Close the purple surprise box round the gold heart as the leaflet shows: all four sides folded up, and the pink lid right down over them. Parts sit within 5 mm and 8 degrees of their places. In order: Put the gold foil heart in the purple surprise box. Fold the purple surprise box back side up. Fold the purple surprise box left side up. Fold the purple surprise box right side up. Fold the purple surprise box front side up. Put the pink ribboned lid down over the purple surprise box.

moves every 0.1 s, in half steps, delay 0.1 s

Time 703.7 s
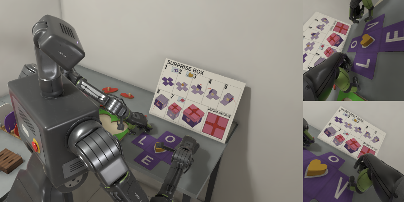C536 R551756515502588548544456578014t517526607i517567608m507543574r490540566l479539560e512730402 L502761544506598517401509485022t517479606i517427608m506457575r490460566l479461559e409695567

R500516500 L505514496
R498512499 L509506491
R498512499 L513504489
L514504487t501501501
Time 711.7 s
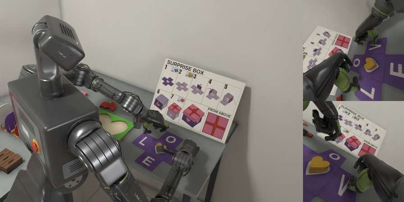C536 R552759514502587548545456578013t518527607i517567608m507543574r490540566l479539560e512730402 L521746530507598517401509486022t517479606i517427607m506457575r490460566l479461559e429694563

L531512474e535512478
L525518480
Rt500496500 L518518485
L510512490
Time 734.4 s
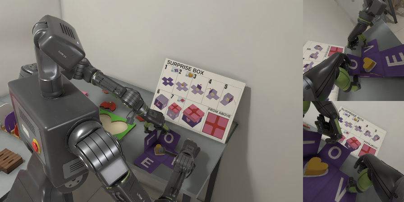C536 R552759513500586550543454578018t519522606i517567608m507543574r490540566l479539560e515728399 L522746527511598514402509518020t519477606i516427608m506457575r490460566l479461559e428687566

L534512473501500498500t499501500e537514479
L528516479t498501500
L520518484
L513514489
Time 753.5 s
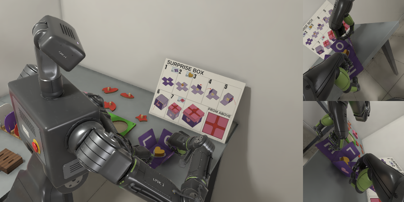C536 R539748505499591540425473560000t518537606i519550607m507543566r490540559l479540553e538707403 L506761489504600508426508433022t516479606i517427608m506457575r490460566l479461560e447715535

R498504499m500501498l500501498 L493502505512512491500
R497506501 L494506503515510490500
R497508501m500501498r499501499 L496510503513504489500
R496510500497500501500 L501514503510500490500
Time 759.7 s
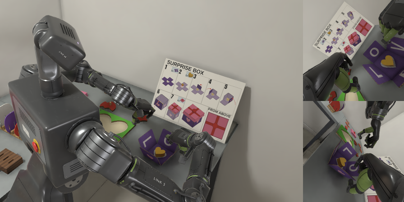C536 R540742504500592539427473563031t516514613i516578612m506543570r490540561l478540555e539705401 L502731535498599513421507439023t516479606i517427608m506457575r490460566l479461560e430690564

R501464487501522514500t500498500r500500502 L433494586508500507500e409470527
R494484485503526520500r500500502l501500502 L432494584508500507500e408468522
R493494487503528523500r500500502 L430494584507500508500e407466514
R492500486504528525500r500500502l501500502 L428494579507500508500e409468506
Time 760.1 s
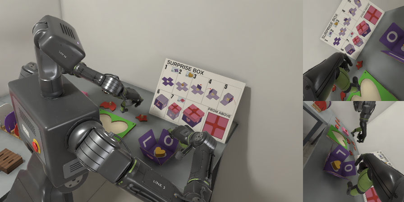C536 R540736502497591541442465574037t515511614i515582614m507543574r490540564l478540557e539703395 L488730554493598519421506439023t516479606i517427608m506457575r490460566l479461560e409684571

R493500484504528525500r500500502 L425494577509500509500e408466501
R493502484504528525500 L421494575509500509500e409464495
R493500484503528523500 L420494572508500507500
R493500484503528523500 L418494569508500507500
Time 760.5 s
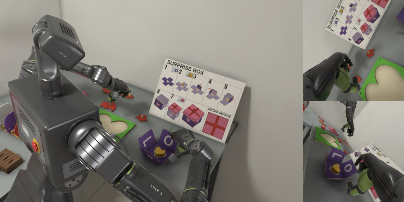C536 R539736499488589544467454582037t515511614i515582614m507543574r490540566l479540559e536704387 L472729571487596524421505439023t516479606i517427608m506457575r490460566l479461560e389676572

R493500484503528523500 L413494566507500508500
R492502486504528525500 L412494563507500508500
R493502484504528525500 L411494560509500509500
R494502485503528523500 L409494557509500509500
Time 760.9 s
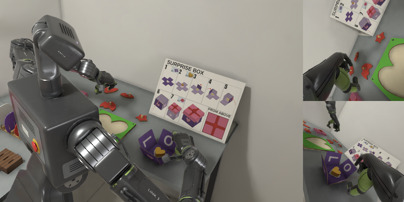C536 R537737496482585550493449586037t515511614i515582614m507543574r490540566l479540559e533704380 L453728585482594529420504440023t516479606i517427608m506457575r490460566l479461560e370669566

R494502485503528523500 L405494555507500508500
R493502484503528523500 L406494553508500507500
R493502484502528524500 L405494550508500507500
R493500484504528525500 L406494548507500508500
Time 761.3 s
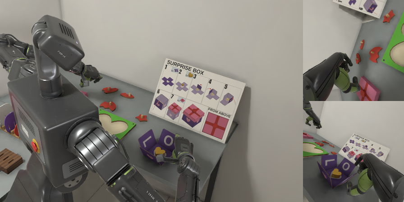C536 R535737493479581555520448583037t515511614i515582614m507543574r490540566l479540559e531702374 L433727598477591535420503440023t516479606i517427608m506457575r490460566l479461560e354660557

R490500485504528525500 L408498549509500509500e457474458
R490502485504528525500 L416512547507500508500
R492502486504528525500 L428526542506500506500
R493504484502528524500 L455540527
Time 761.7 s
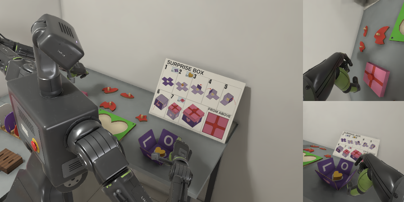C536 R533737491476574562546452575037t515511614i515582614m507543574r490540566l479540559e523706369 L414729609472588539420501440023t516479606i517427608m506457575r490460566l479461560e346654549

R493504484502530524500 L481538513
R493504484502530524500 L496522503
R493502484502528524500 L500506500
R493502484502528524500
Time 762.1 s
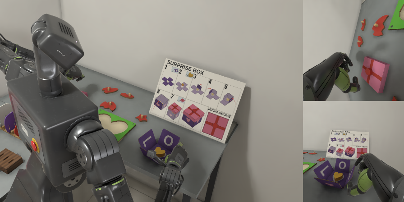C536 R532737488477569569569461561037t515511614i515582614m507543574r490540566l479540559e505719368 L410735612471587540420501440023t516479606i517427608m506457575r490460566l479461560e346654549

R493502484502528524500
R493502484502528524500
R492502486503528523500e417536525
R492502486505528524500e420532528
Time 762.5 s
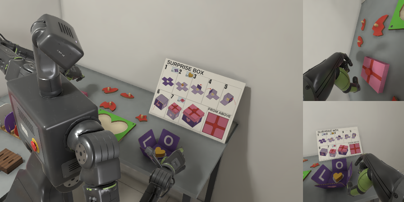C536 R530738485480563575586474545037t515511614i515582614m507543574r490540566l479540559e487728371 L410735612471587540420501440023t516479606i517427608m506457575r490460566l479461560e346654549

R492502486502528524500e420524533
R492502486502528524500
R492502486502528524500
R492504486502528524500e436508533
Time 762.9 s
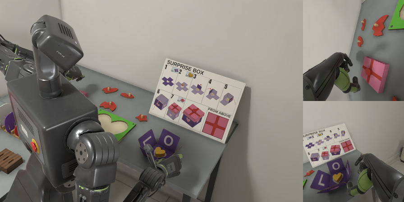C536 R529738482486558580596490525037t515511614i515582614m507543574r490540566l479540559e470733378 L410735612471587540420501440023t516479606i517427608m506457575r490460566l479461560e346655549

R493502487503528523500e450502524
R495500488503522520500e465500517
R496500491501516514500e476500514
R498500495501508507500e487500507
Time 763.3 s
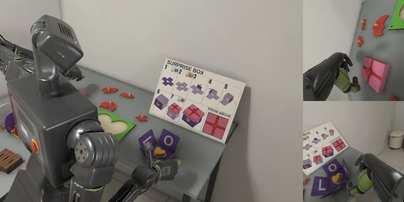C536 R527738480492555583600505507037t515511614i515582614m507543574r490540566l479540559e458734384 L410735612471587540420501440023t516479606i517427608m506457575r490460566l479461560e346655549

hold
hold
R503500499500500500500
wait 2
R503500499 L503498499
R504500500
hold
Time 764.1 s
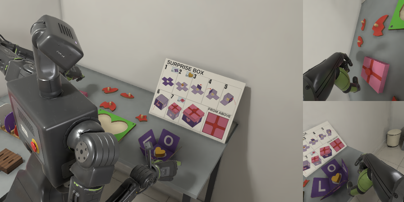C536 R527739480492555583600507505037t515511614i515582614m507543574r490540566l479540559e457734385 L410735612471587540420501440023t516479606i517427608m506457575r490460566l479461560e346655549

L503498499
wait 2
Ri500501502m499500502
Rt501495505i501507507m499501512
Rt501488509i503515510m498512533
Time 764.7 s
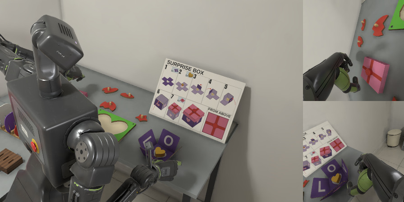C536 R528739480492555583600507505038t515511614i515584616m506543575r490540566l479540559e457734385 L410735612471587540420501440023t516479606i517427608m506457575r490460566l479461560e346655549

Rt498482509i506518508m499542546
Rt500483504i507511503m501554536
Rt500490500m502543515
Rt500496499i503502499m502525501
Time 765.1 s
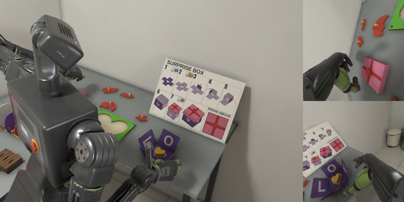C536 R528739480492555583600507505090t515490624i522602625m505589626r490540566l479540559e457734385 L410735612471587540420501440023t516479606i517427608m506457575r490460566l479461560e346655549

Rm500512499
hold
Rm500502500 Lt500500502i499499502
Lt501505509i498492510
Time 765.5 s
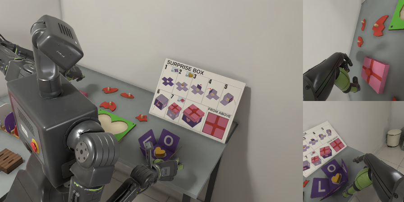C536 R528739480492555583600507505096t515488623i524601626m506606625r490540566l479540559e457734385 L410735612471587540420501440023t516479606i517427608m506457575r490460566l479461560e346655549

Lt502515516i498481516
Lt499526514i499475512
Lt498525507i501482505
Lt499515501
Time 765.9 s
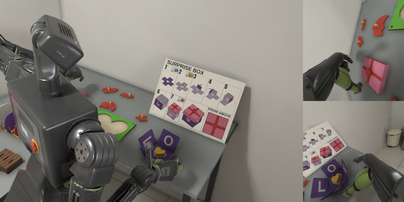C536 R528739480492555583600507505096t515488623i524601626m506606625r490540566l479540559e457734385 L410735612471587540420501440056t517501624i514402625m506457575r490460566l479461560e346655549

Lt499506499i501495499
Lt499503499
hold
hold
hold
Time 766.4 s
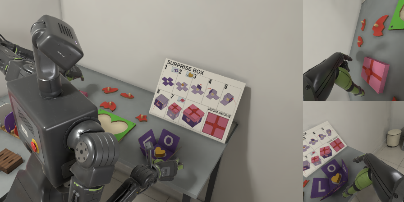C536 R528739480492555583600507505096t515488623i524601626m506606625r490540566l479540559e457734385 L410735612471587540420501440071t515512623i515395624m506457575r490460566l479461560e346655549

L502516501498498499500t500485502i500515502
L503534504t500482502i500518502
L503542504497498501500t500485501i500514501
L503540504t500489500i500511500
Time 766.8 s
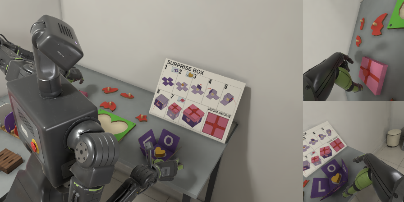C536 R527739480492555583600507505096t515488623i524601626m506606625r490540566l479540559e457734385 L410741613471588538421501439046t515496625i515412626m506457575r490460566l479461560e348657551

L502538501t500499500i500501500
L502532501500498500500t500491500i500509500m500500498r500500498l500500499
L500528500t500496500i500504500m499500500r499500500l501500500
L503526499500500500500t500497500
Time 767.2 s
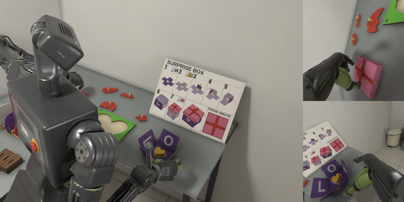C536 R528739480492555583600507505096t515488623i524601626m506606625r490540566l479540559e457734385 L410748613470588538422500438036t515489625i515419626m506457574r490460565l478461559e351659554

L501522498t500499499i500504499m500500501
L501516498t501488499i501514498m501500498r500500498l500499498
L501510498t500499500i500499500m501500500r501500500l500499500
L501506498
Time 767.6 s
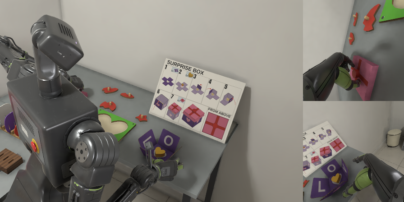C536 R528739480492555583600507505096t515488623i524601626m506606625r490540566l479540559e457734385 L410753613470588538422500438024t515482624i516429625m506457573r490460565l479461559e353661556

Lm500500501r500500501l500500501
Li499494500
hold
R502500501 L502502501i500496500
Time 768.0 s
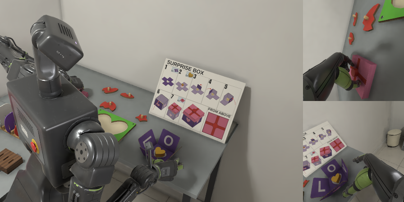C536 R527739480492555583600507505096t515488623i524601626m506606625r490540566l479540559e457734385 L410753613470588538422500438032t515486625i515421625m507457574r490460566l479460560e353661556

hold
hold
L503502506t501493500i501505501
L505502512t501487500i501512500
L504502509i500512500
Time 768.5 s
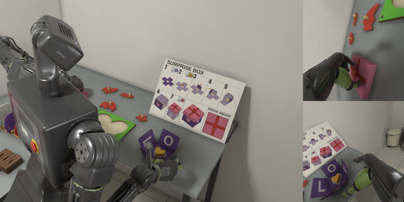C536 R527739480492555583600507505096t515488623i524601626m506606625r490540566l479540559e457734385 L411753614470588538422500438032t514486625i515420625m507457574r490460566l479460560e353661556

Lt500489500i500513500
Lt501496499i501506499
Lt502484495i503515495m500500497r500500497l500500498
Lt503474491i504524491
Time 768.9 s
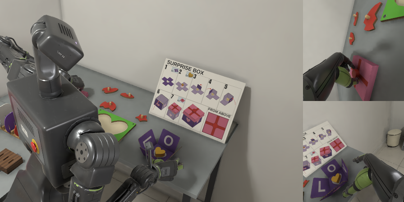C536 R527739480492555583600507505096t515488623i524601626m506606625r490540566l479540559e457734385 L411753615471588538422500438017t514476625i515432626m507457574r490460566l479460560e354662557

Lt504473490i504523491m500500497r500500497l501500497
Lt504471490i504525490m500500497r500500497
Lm500500497r500500497l501499498
Lm500500497r500500497l501499498
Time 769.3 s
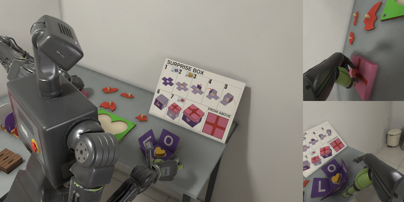C536 R527739480492555583600507505096t515488623i524601626m506606625r490540566l479540559e457734385 L411753615470588538422500438011t514472623i515436624m507457570r490460562l479460556e354662557

Li505526490m500500497r500500497l500500498
Rt500505501i500497500m500494500 L502498501m500500497l500500498
R502504501t500511501i500491500m500488500e509500491 L502484501m500500497r500499497l500500498
R503508504500498500500t500515501m500488500e517500486 L502462501
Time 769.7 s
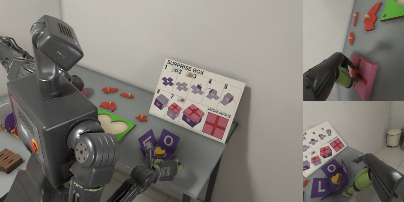C536 R527739480492555583600507505094t515491624i523598627m506603625r490540566l479540559e457734385 L411753615470588538422500438011t514472624i515436624m507456566r490460559l479460553e354662557

R504508505502496501500t500513500i500495498m500488500e522498485 L503432499t502479494i503519494m500499498l500499498
R503508504502496501500t500505500i500494499m500495500e522498485 L506414494t502488497i502511497m500499498r500499498
R503510504t500504500i500497500m500495500e519498486 L521412482499508497500t501490497i501510497
R503508504501498498500i500501500m500499500e519498487 L538424469497518496500i501510497m500499499r499498499l500499499
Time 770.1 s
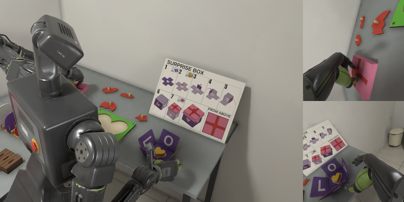C536 R528741481490554584600507507069t515505624i523588625m506590625r490540566l479540559e461734382 L412739614471588538421500439012t515472624i516435625m507455563r490459556l478459551e349658552

R502508505501496498500t500508500i500499500m500497500r500500499e514498492 L556450453496528495500
R502510505500496500500t500501500i500497500r500500501 L572474442497536494500t501486496i502514496
R504510505502496501500t500506500m500496500r500501500 L576488437497538494500t501488497i502511497
R504508505t500498500m500499500r500500501 L576490437497538494500
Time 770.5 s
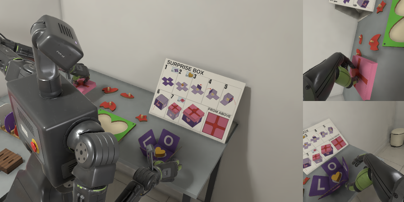C536 R528743482489554584599507509062t515510624i523587626m506587625r490540566l479540559e464733380 L425730604484590541409503458013t515473624i515435625m507455562r490457555l478458551e346655549

R503508504 L576490437495538493500
R500506504 L576490437495538493500
R500506504 L576492437495536493500
R500506504t500499500 L576492437495536493500
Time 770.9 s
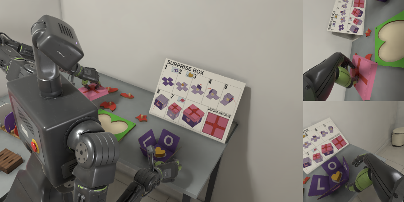C536 R528744484488553584599507510062t515508624i523586626m506586625r490540566l479540559e465734380 L441728590500591541401506485013t515473624i515435625m507455562r490457555l478458551e349656552

R500508504 L576490437497538494500
R502508505 L575490439498538492500
R502506505 L575490439496538491500
R500506504e511500497 L575490439495536493500
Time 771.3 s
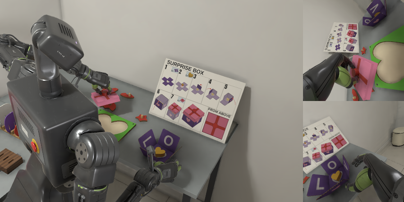C536 R528746485488553584599507510063t515508624i523586626m506586625r490540566l479540559e465734381 L458726577516592537401512512013t515473624i515435625m507455562r490457555l478458551e355661558

R500506504e512500495 L575490439497536494500
R501504503e506502501 L576490437497538494500
R501502503e501502503 L575492439495538493500
R500502500e499500502 L576492442495538493500
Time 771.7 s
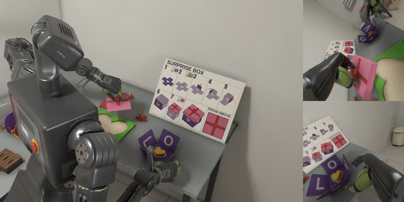C536 R528747486488553584599507510063t515508624i523586626m506586625r490540566l479540559e466734381 L475724564529591528409517538013t515473624i515435625m507455562r490457555l478458551e365667564

Re499500502 L578490438497538494500e573524529
L578490438498538492500
L578490438498538492500
R501498498 L575490439497536494500
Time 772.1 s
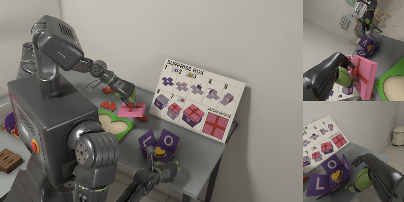C536 R528748486488553584599507510063t515508624i523586626m506586625r490540566l479540559e466734381 L492723551540590515425523562013t515473624i515435625m507455562r490457555l478458551e381673570

L575490439497536494500
L575492439497538494500
L574492441496538491500t501487497i502513496
L573490443496536491500
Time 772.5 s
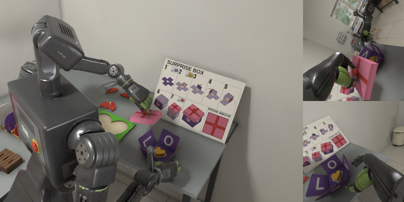C536 R528748486488553584599507510063t515508624i523586626m506586625r490540566l479540559e466734382 L509721537547588501446528579013t515473624i516435625m507455562r490457555l478458551e400680572

L559492453498528495500t501484496i503516495e578518488
L542492466499520497500t501486496i502514495
L520496481499510497500t501484496i502516495
L507498492499504497500t501489497i501511497
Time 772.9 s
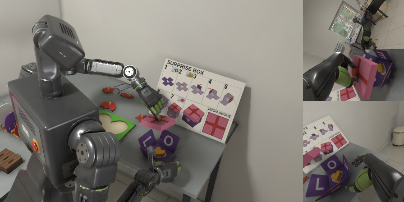C536 R528748486488553584599507510063t515508624i523586626m506586625r490540566l479540559e466734381 L521720528549586490464531588013t515473624i516435625m507455562r490457555l478458551e418686569

L499498497
hold
hold
hold
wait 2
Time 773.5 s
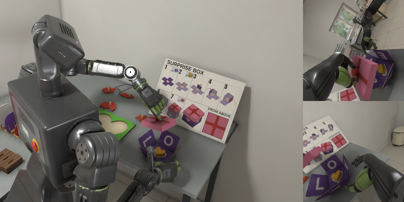C536 R528748486488553584599507510063t515508624i523586626m506586625r490540566l479540559e466734381 L521720528550586489464532588013t515473624i516435625m507455562r490457555l478458551e418686569

R497498498 L497496498
R495498497
hold
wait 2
R499498502t500497500i500503500m500503500 L498518512498502499500
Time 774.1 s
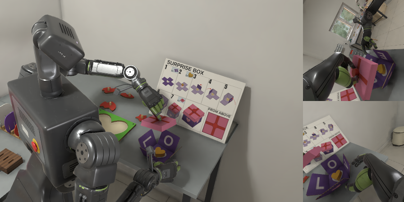C536 R527748486488553584599507510063t515508624i523586626m506586625r490540566l479540559e465734381 L521720528550586489464532588013t515473624i516435625m507455562r490457555l478458551e418686569

R499498506500498500500 L497536526496502495500t501490498i501510497
R498500508i500502500 L495544525496502495500t501491498i501509497
R498500508 L496542516497502496500
R497500505501500498500 L499540506t501491498i501508498
